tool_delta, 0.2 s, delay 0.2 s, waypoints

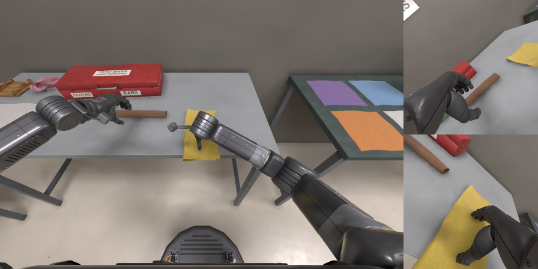R -8 523 418, 0 100 2, 0 -2 100, 96, tips 16 -9 123, 21 106 124, 4 107 126, -13 107 122, -28 104 102. L -310 415 449, 9 94 33, -24 34 -91, 50, tips 15 -14 124, 21 -79 125, 4 -79 125, -12 -80 122, -28 -82 109. Base. Head 0 49. Camera 1397, 0 77 64, 100 0 0

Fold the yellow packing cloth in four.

R499490501500500500500t501501500i500500500m501499500r500500500l500500500 L500499501500500500501t500501500i500500500m500500500r500500500l501501500 B500500500
